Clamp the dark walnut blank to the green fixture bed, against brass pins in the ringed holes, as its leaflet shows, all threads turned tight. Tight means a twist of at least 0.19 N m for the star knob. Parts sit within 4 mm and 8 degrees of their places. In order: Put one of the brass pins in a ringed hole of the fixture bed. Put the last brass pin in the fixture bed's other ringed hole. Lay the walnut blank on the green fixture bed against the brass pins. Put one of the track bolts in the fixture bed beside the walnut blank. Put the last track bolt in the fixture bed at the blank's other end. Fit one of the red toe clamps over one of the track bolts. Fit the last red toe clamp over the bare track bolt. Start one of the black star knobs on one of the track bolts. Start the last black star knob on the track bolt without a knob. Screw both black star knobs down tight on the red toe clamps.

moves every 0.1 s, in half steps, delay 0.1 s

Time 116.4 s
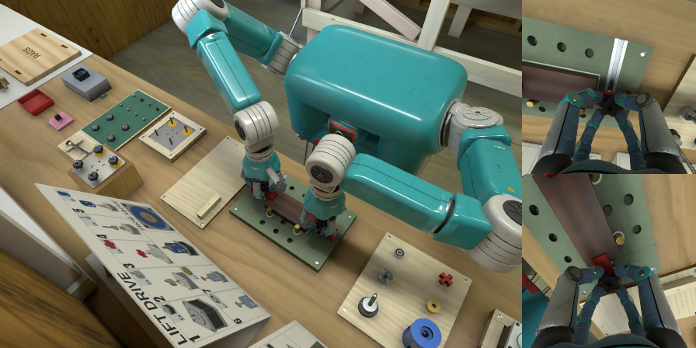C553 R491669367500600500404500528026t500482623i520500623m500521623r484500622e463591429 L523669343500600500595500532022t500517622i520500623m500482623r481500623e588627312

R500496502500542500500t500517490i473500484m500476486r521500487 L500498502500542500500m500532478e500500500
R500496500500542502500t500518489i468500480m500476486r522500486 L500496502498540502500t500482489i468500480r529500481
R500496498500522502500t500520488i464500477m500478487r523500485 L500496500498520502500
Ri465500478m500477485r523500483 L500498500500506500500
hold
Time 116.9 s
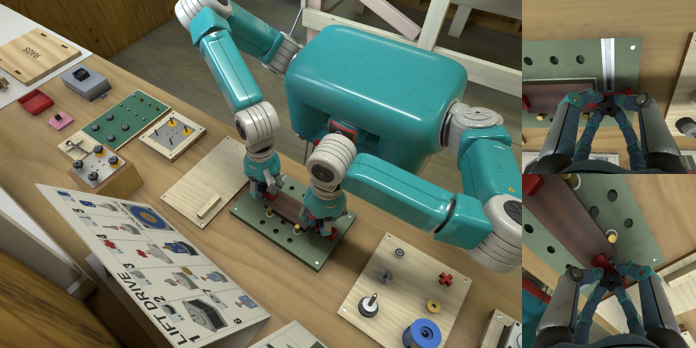C553 R491669367499600500413499548018t500483622i523500624m500514620r488500620e464590429 L523669343499600500600501508020t500516622i520500623m500482623r482500623e588627311

hold
L502496500500510500500
L502496500500522500500
L500498500500520500500
L500498502i469499480m501532478r529499481
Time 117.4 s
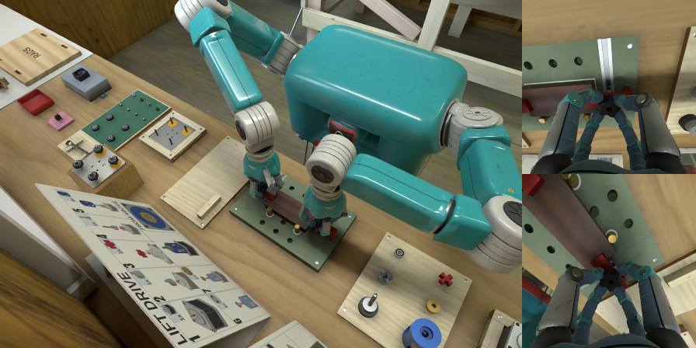C553 R491669367500600500412499548018t500483622i523500624m500514620r488500620e464590429 L523669343500600500600500501020t500516622i520500623m500482623r483500623e588628311

hold
Lt500483490i469499480m501532478r529499481
L502496500498502500500i469499480m501532478r528499482
L502496500498510500500i469498480m501532478r528498482
L500496500500520500500i469498480m502533478r527498482
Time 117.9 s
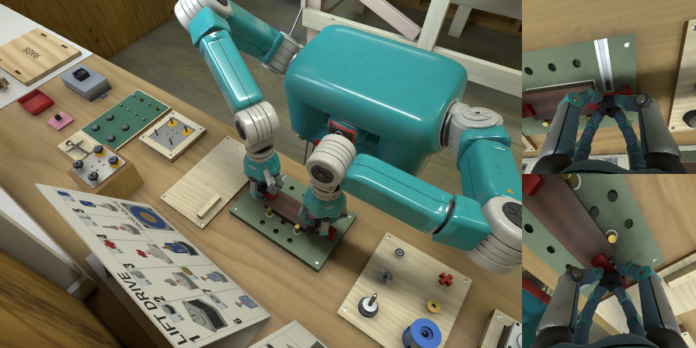C553 R491669367500600500412499548018t500483622i523500624m500514620r488500620e464590429 L523669343500600500600500496020t500515621i520500623m500481623r484500622e588628311

L500498500500520500500i469498480m502533478r527498482
Lt500490495i476498487m502525486r519498490
Li476498487m502526485r519497489
Li476497487m502527484r519497490
Li476497486m502527483r519497489
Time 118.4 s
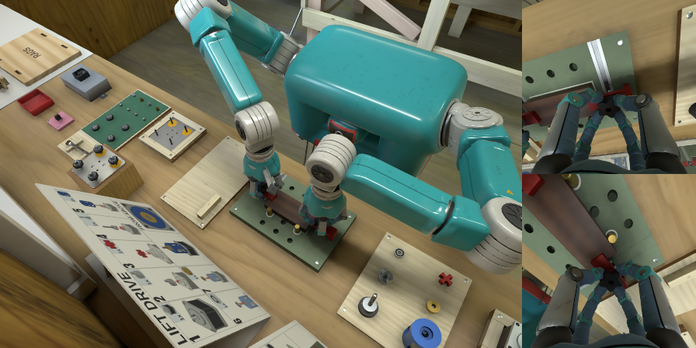C553 R491669367500600500412500548018t500483622i523500624m500514620r489500620e464590429 L523669343500600500599500485021t500515622i520500623m500481624r483500622e588628311

L502498502500508500500i476497486m503527483r519497489
L502498502500520500500i475497486m503527483r519497489
L500498500500520500500i475497486m503527483r519497489
L500498500500512500500i475497486m503528483r519496489
Li475497486m503528483r519496489
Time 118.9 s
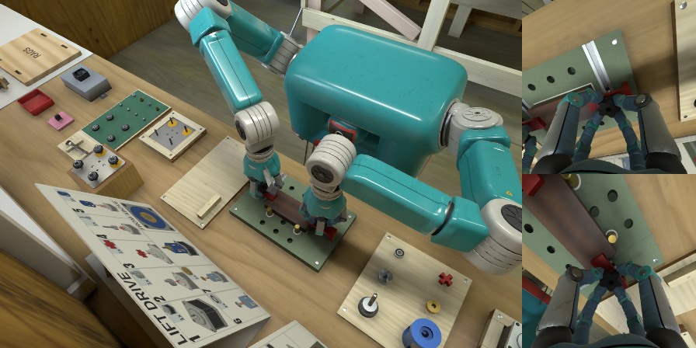C553 R491669367500600500412499548018t500483622i523500624m500514620r489500620e464590429 L523669343500600500597500474021t500515622i520500623m500481623r483500622e588629311

Li475496486m503528483r519496490
Lt501490495i475496486m503528483r519496490
R500496500500492500500t500516491i470500483m500482490r517500489 Lt501490495i475496486m503528483r519496490
R500496500500472500500t500513493i474500487m500486493r514500492 Lt501490495i475496486m503528483r519496490
R500496500500460500500t500511494i477500489m500489494r511500494e492506499 Lt501490495i475496486m503528483r519496490
R502496502500458500500t500509496i479500491m500492496r508500496 Lt501490495i475496486m503528483r519496490
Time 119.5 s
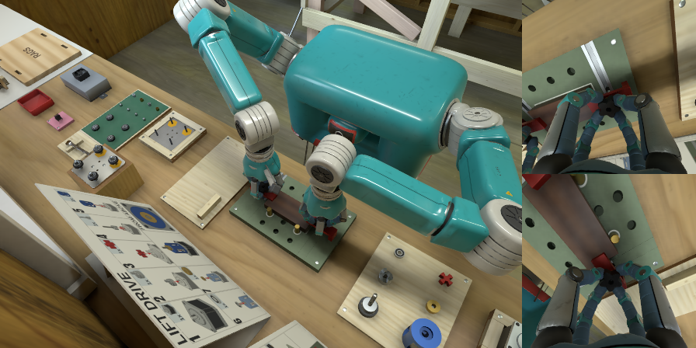C553 R491669367500600500408500538017t500484622i523500624m500514620r489500620e463591429 L523669343500600501596500474021t500515622i520500623m500481623r483500623e588629311

R502496502500470500500t500507497i481500492m500493497r507500497 Lt501490495i475496485m503528482r518496490
R500496502500486500500t500505498i484500493m500496498r504500498 Lt501490495i475496485m503528482r518496490
Rt500504498i486500494m500498499r502500498 Lt501491495i474496485m503528482r518496490
Ri486500495r502500499 Lt501491495i474496485m503528482r518495490
Rt500503499i487500495m500498499r502500499 Lt501491495i474496485m503528482r518495490
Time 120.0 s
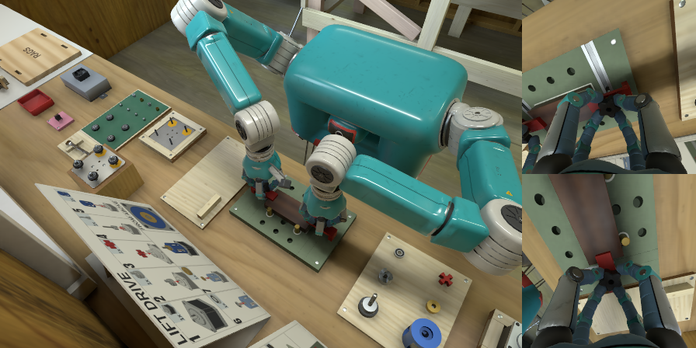C553 R491669368499600500401499517018t500484622i524500624m500515621r488500621e462592429 L523669343500600501596500474021t500516622i520500623m500481623r483500623e588629311

R502496502500498500500r502500499 Lt501490495i474496485m503528482r518495490
R502496504500494500500m500498499 Lt501490495i474496485m503528482r518495490
R502498506 Lt501491495i474496485m504528482r518495490
R502498504500502500500m500499499r502500499 Lt501491495i474496485m504529482r518495490
R502496502500506500500 Lt501491496i474495485m504529482r518495491
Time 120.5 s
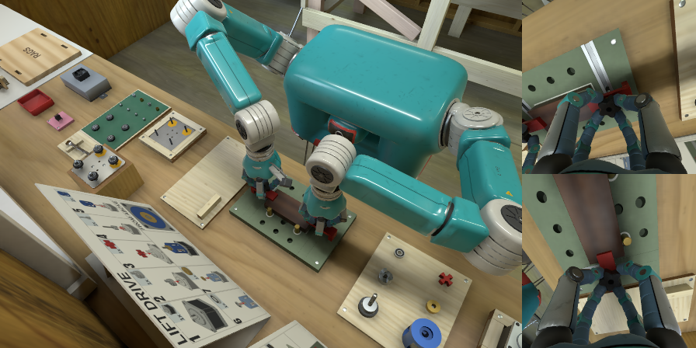C553 R491669368499600500401499514019t500483623i524500624m500515621r487500621e461592429 L523669343500600501596500474021t500516622i520500623m500481623r483500623e588629311

Lt501491496i474495485m504529482r518495491
Ri488501495 Lt501491496i474495485m504529482r518495491
Lt501491496i474495485m504529482r518495491
Lt501491496i475497486m502528483r517497491
L502496502498498500500t500496498i487498494m502514493r509497496
L502496502498494500500t500501500i500500501m500500501r500500501
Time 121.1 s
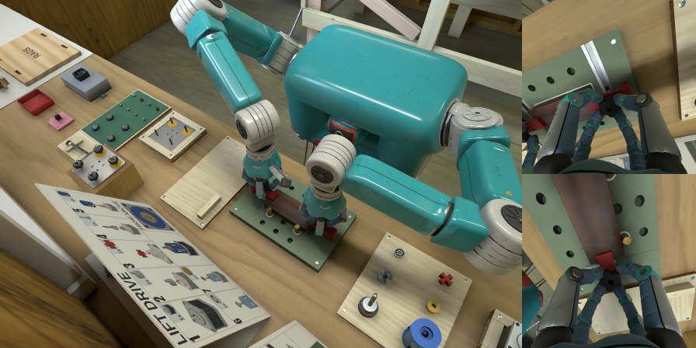C553 R491669368499600500401499517019t500483623i524500624m500516621r487500621e462592430 L523669343500600500597500474021t500516622i520500623m500481623r483500623e588629311

L500498502500484500500t500502500i501500500m500499500r499500500
L500498500500474500500t500503500i502500500m500498500r498500500
Ri488501496r502501499 L502498500500454500500t500504500i503500499m500497499r496500499
L502498502500432500500t500507500i506500499m500494499r492500499
L502498502500440500500i506500500r493500500
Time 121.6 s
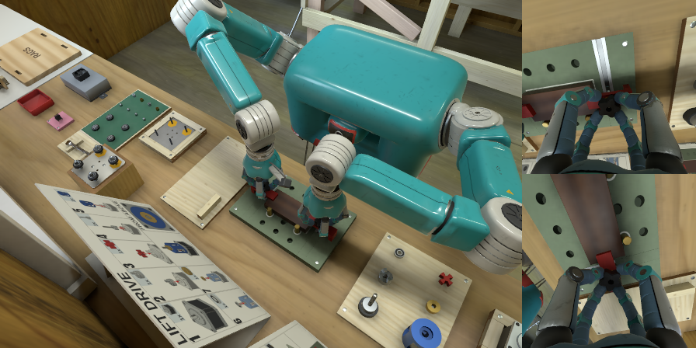C553 R491669368499600500401499517019t500483623i524500624m500516621r487500621e462592430 L523669343500600500600500502030t500521622i524500623m500478624r479500623e588628311

L500496502500470502500t500504501i502500501
Ri488501496r502501499 L500496502t500502501
Ri488501496r502501499 Li499500500
Rt500503499i488501496r502501499 Lt500499500i498500500m500501500r501500500
Ri488501496r502501499 L502496502500506500500t500495500i494500500m500505500r505500500
Ri488501496r502501499 L502494504500516500500t500495500
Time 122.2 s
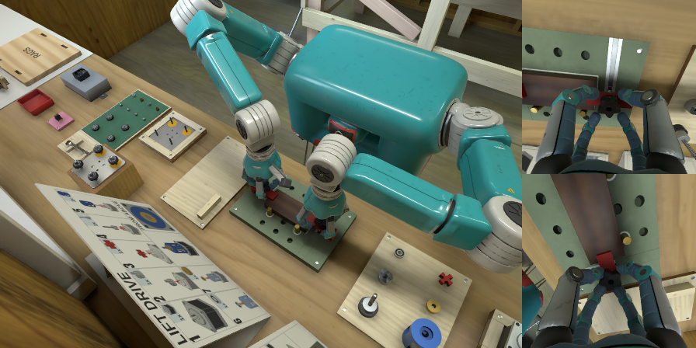C553 R491669368499600500401499517020t500483623i524500624m500516621r487500621e462592430 L523669343500600500598501522040t500526623i527500623m500473623r473500623e588627311

Ri488501496r502501499 L500494504500518500500t500495500i494500500m500505500r505500500
Ri488502496r502501499 Lt500495500i494500500m500505500r505500500
Ri488502496r502501499 Lt500495500i494500500m500505500r505500500
Ri488502496r502501499 L502498502t500500499i499500499m500500499r505500500
R500498502i488502496r502502499 L502500500m500500499r505500500
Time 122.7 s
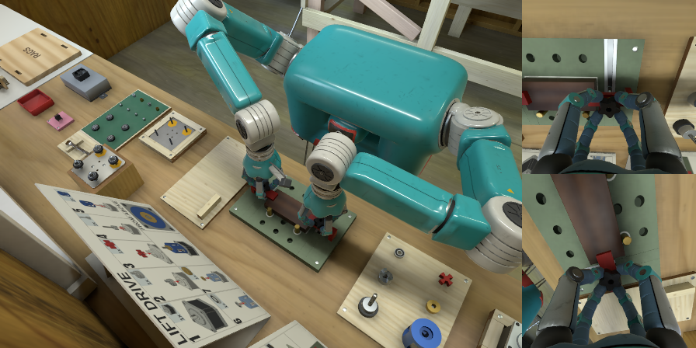C553 R491669368499600500401499517020t500483623i524500624m500516621r487500621e462592430 L523669343500600500599500513028t500520624i520500624m500478624r481500623e588628311

Ri488502496r502502499 Lt500497499i495500498m500504499r501500499
Ri488502496m499498500r502502499 Lt500492498i490500497m500509498r505500498
Ri488502496m499498500r502502499 L500498502t500489496i485500494m500513495r510500495
Ri488502496m499498499r502502499 Lt500488495i483500493m500515494r513500494
Ri488502496m499498499r502502499 L500498502500502500500t500483491i475500486m500524487r520500488
